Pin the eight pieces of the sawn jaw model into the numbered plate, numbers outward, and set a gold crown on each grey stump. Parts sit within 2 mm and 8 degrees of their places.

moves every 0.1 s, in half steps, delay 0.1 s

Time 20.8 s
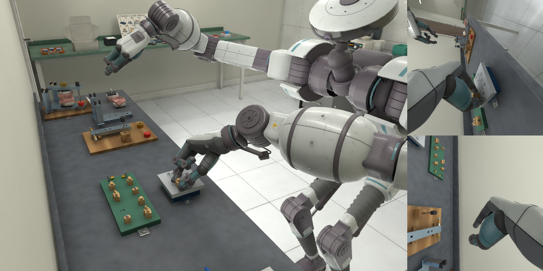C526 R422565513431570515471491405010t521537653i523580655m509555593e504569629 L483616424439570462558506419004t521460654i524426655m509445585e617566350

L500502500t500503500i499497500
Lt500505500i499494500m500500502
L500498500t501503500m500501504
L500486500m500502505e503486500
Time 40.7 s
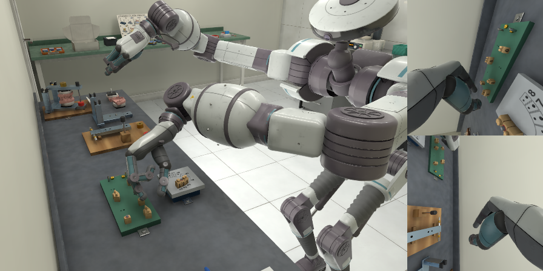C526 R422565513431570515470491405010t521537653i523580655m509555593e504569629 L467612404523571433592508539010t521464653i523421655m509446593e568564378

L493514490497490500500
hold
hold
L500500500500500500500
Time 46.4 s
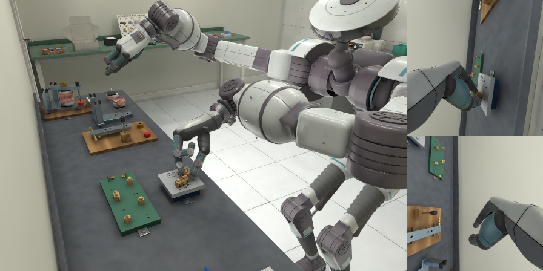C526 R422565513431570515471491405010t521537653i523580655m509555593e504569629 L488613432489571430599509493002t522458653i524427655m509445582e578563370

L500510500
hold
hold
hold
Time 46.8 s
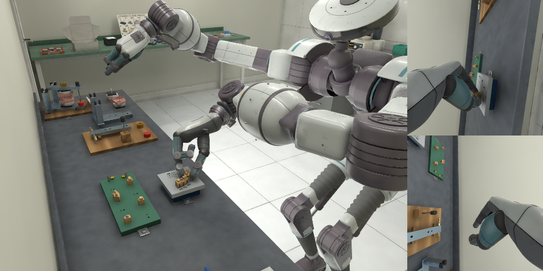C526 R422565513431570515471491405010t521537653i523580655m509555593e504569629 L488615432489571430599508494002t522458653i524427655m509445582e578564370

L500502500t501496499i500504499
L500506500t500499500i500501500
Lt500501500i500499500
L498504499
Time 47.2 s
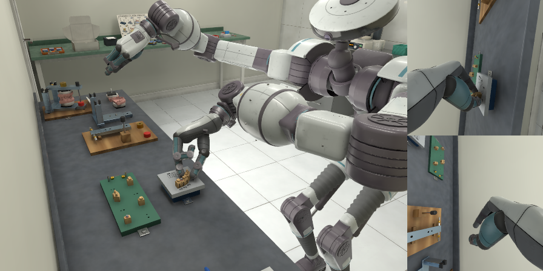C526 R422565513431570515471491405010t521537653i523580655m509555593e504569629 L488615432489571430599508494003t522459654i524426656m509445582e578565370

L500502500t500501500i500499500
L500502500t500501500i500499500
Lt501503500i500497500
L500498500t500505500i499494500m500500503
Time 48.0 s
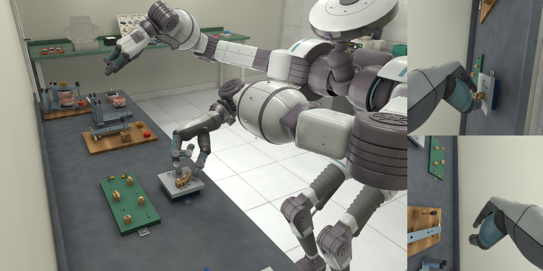C526 R422566513431571514470491405010t521537653i523580655m509555593e504569629 L488612432489571430599509493012t521464653i523420655m509445587e578564369

R520518430496504472500 L509470467500502500500m500500503e531480481
R524526413497508468500 L517466450i500501500e551474468
R531532398497514463500 L523458435500504500500m500500502
R535536386499518464500e445484390 L529454424500506500500m500500502
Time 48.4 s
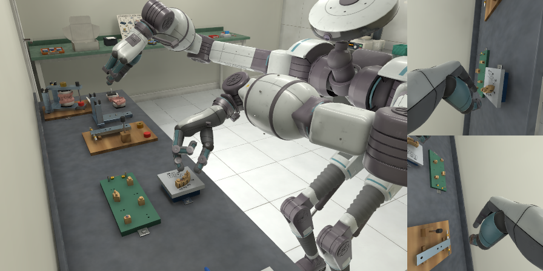C526 R428571496450585516463496407010t521537653i523580655m509555593e494567613 L491605423488570430599508492011t521464653i523420655m509444590e588559363

R539542374502520467500e447478376 L531450411500506500500
R539546367504522471500e452484367 L533446402500506500500m500501502
R544548361507526478500e457486356 L536444395500506500500
R545554359508530483500e465492349 L541442388500506500500
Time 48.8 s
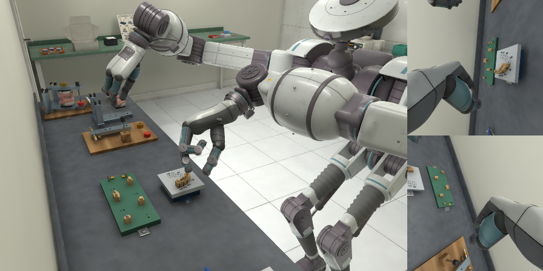C526 R436579473471593523451506413010t521537653i523580655m509555593e486564594 L497595407486570430599508488010t521464653i523420655m509445592e603557356

R546556360510532493500e474492347 L543444382500506500500
R546560360513532500500e485492342 L542440379502508501500
R546562365514530511500e496492338 L542442379502508501500
R545560369514530518500e507494343 L543442378500508500500
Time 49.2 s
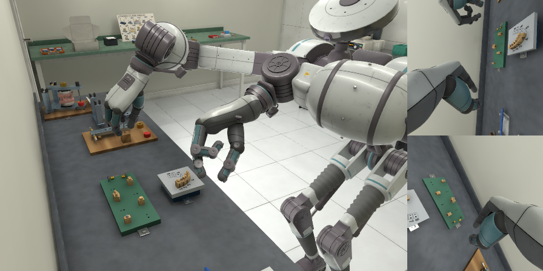C526 R446591446482592535433515427010t521537653i523580655m509555593e481563563 L505584383482570431598509483010t521464653i523420655m509445593e629556348

R545562379514528525500e516502345 L543448382500506500500
R541560388515526531500e525502352 L540450385500506500500
R537556400514522538500e533502358 L537450390500506500500
R536550415514520538500e538506371 L536458397500506500500
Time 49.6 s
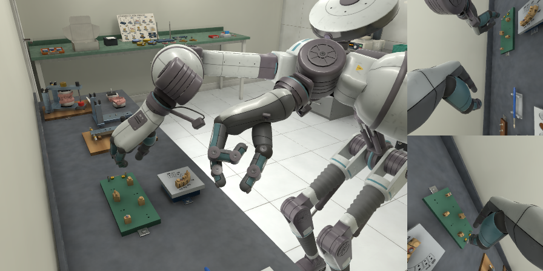C526 R454603423475584548418508443010t521537653i523580655m509555593e483562531 L513573360479571432597509478010t521464653i523420655m509445593e650558346

R532544434514520538500e541506384 L533464408500506500500
R526534452513518532500 L529468417500506500500
R515518474509512522500 L524474431
R504508491 L519484444500504500500
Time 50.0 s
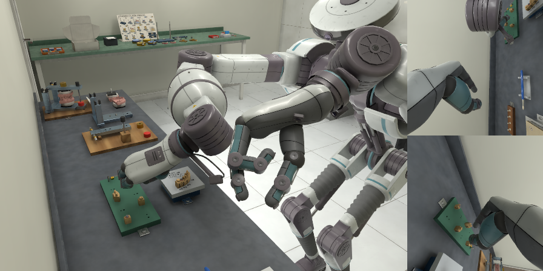C526 R460610410463571560411493455010t521537653i523580655m509555593e492563507 L519566341476571434596509474010t521464653i523420655m509445593e662559346

L513490462
L508496476
hold
R500500500 L501502496
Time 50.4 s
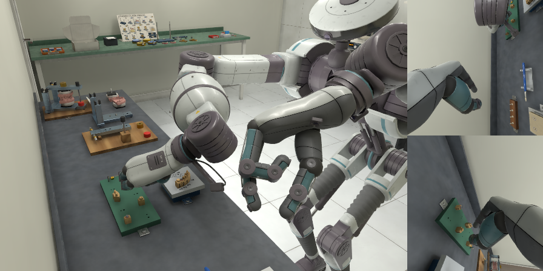C526 R460610410463570560411491455010t521537653i523580655m509555593e493564504 L521564334475571434596509473010t521464653i523420655m509445593e666561346

hold
hold
hold
hold
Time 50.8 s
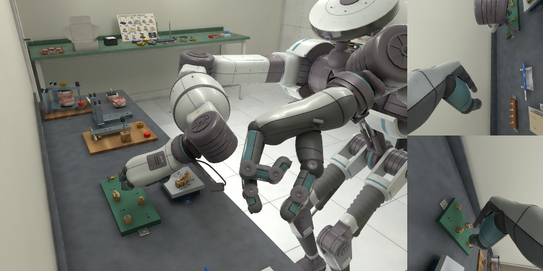C526 R460610410463570560411491455010t521537653i523580655m509555593e493564504 L521564334475571434596509473010t521464653i523420655m509445593e667561346

R502520497502498501500
R505538494t500502500i500498500
R508548493502498501500t501503499i501497499m500500499
R505538494t501506499i501495499m500500496
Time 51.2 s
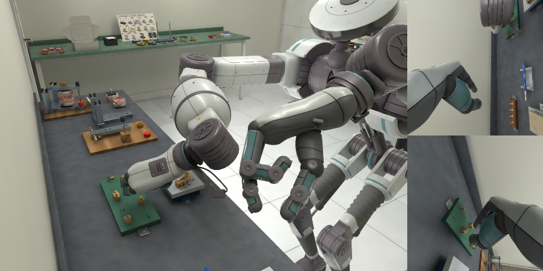C526 R461615409462570560411491454009t521537653i523579655m509555593e493566503 L522564334475571434596509473010t521464653i523420655m509445593e667561346

R502532497t500501500i500499500m499500500
R500522500t500503500i500497500m500500499
R499514502m500500496
Rt500498500i500501500m500500501e500496500
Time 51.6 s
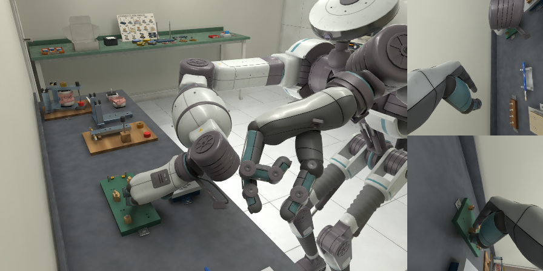C526 R461621409461570560412491454003t522541653i524575654m508555591e493570502 L521564334475571434596509473010t521464653i523420655m509445593e666561346

R500502500t500497501i500503501
Rt500499500i500501500
Rt500505499i500496499m500500499
Ri500494499m500500496
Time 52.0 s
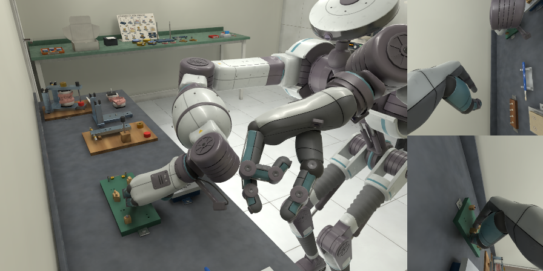C526 R461621409461570560412491454006t521539653i524577655m508554592e493569502 L521564334475571434596509473010t521464653i523420655m509445593e666561346

Rt500502500i500498500m500500501
Ri500500499m500500502
Rt500503499i500497499m500500499
Rm500500496
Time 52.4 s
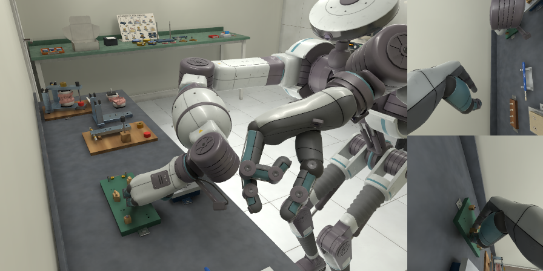C526 R461621409461570560412491454003t521541653i524575654m508554592e493569502 L521564334475571434596509473010t521464653i523420655m509445593e666561346

hold
Rt501503499m500500496
Rm500500496
Rm500500496
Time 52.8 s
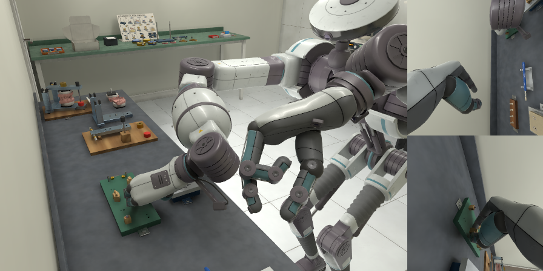C526 R461621409461570560412491454002t522542652i524574654m508555587e493569502 L521564334475571434596509473010t521464653i523420655m509445593e666561346

Rm500500496
R500496500
R500490500
R500478500
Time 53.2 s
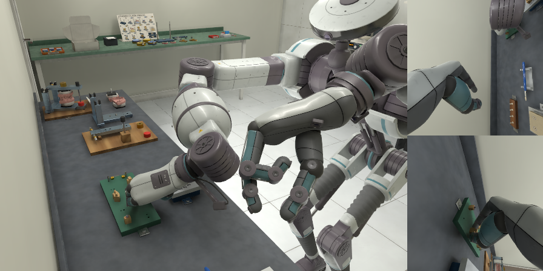C526 R461621409461570560412491454002t522542652i524574654m509555582e493569502 L521564334475571434596509473010t521464653i523420655m509445593e666561346

R500468500
R502466501500496500500
R505472504500492500500
R508478509500486500500
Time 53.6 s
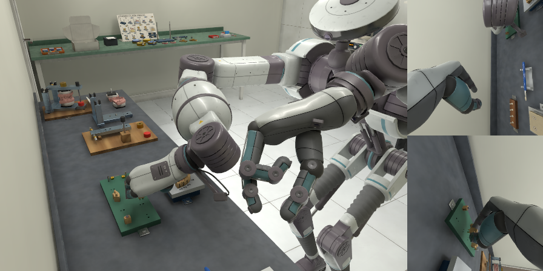C526 R462615409460570559413491452002t522542652i524574654m509555582e493566504 L522564334475571434596509473010t521464653i523420655m509445593e667561346

R514482515500478500500
R518484523500468500500e475474564
R522484531500460500500
R524484535500454500500
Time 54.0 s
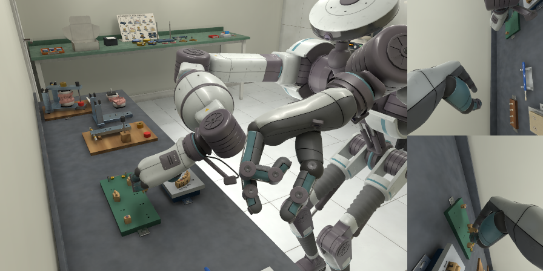C526 R464612412450569552422490438002t522542652i524574654m509555582e490563511 L521564333475571434596509473010t521464653i523420655m509445593e667561346

R526490539501448498500
R526492542501444498500e471490620
R528494546500440497500e475494631
R529494549500438497500e482500636
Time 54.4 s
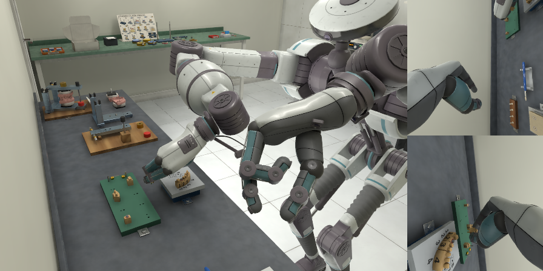C526 R469609419434569531450491414002t522542652i524574654m509555582e484560532 L521564334475571434596509473010t521464653i523420655m509445593e667561346

R527496547500438497500e488502640
R525500546500440497500e496504636
R522500544500442497500
R521502543498444499500
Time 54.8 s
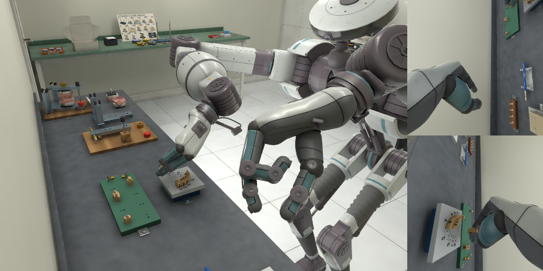C526 R474609427428569501490492401002t522542652i524574654m509555582e481560559 L521564334475571434596509473010t521464653i523420655m509445593e667561346

R519504539498448499500
R515506534500454497500
R511508528501462498500e515492574
R509512522501470498500
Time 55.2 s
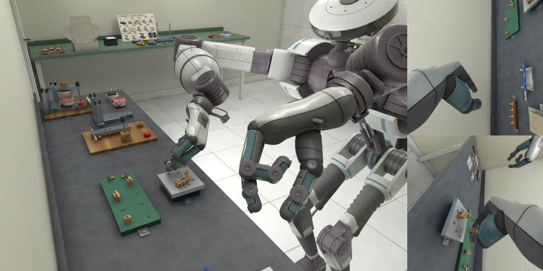C526 R478609433432569477524492403002t522542652i524574654m509555582e483562581 L521564334475571434596509473010t521464653i523420655m509445593e667561346

R506512515500480497500t499503500
R502510507500488497500
hold
Ri501496499
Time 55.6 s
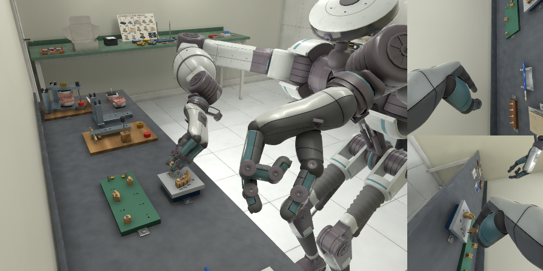C526 R479612436436570468536492407002t521542653i524574654m509555582e485561589 L521564334475571434596509473010t521464653i523420655m509445593e666561346

hold
Rt501504499
hold
R495504496496500499500
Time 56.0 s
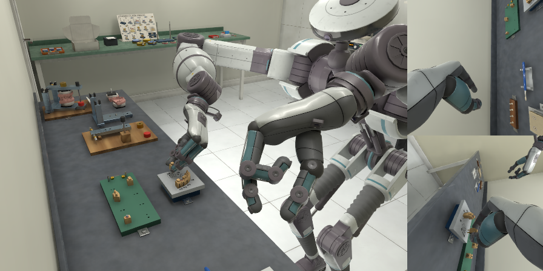C526 R479612436436570468536492407002t521542653i524574654m509555582e485561589 L521564334475571434596509473010t521464653i523420655m509445593e666561346

R490510493494500498500
R489512494
R494508495496500499500
R497504498
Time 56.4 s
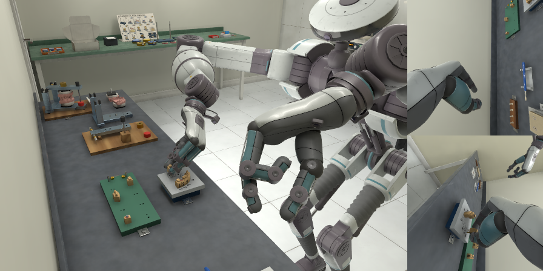C526 R478613435437570467536489408002t521542653i524574654m509555582e485563589 L521564334475571434596509473010t521464653i523420655m509445593e666561346

R498506499
R500508500
R500510500
R500508500
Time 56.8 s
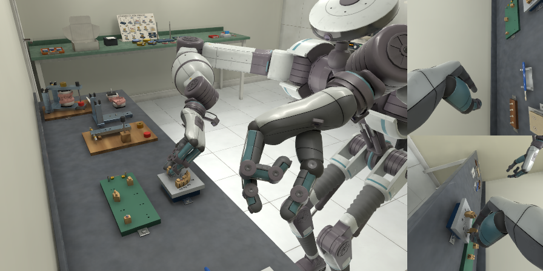C526 R478614434437569466536487408002t521542653i524574654m509555582e485565589 L521564334475571434596509473010t521464653i523420655m509445593e666561346

hold
hold
hold
R500500500t501502500i500498500
